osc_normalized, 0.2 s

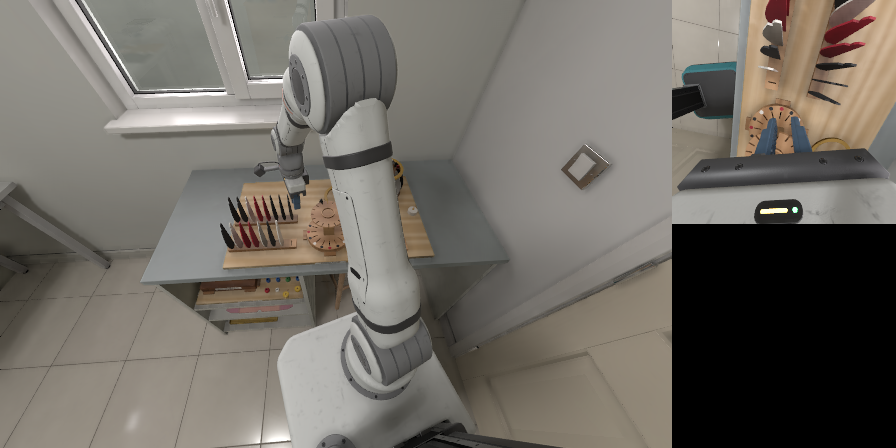R 541 59 195, -1 4 -100, 100 2 -1, 20. Base. Head -20 52. Camera -6 124 760, 58 -22 -78, -35 -94 0

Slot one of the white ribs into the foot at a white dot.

[-0.037, 0.137, 0.001, 0.037, 0.044, 0.552, 0.64, 0.000, 0.000, 0.000, 0.000, 0.000]
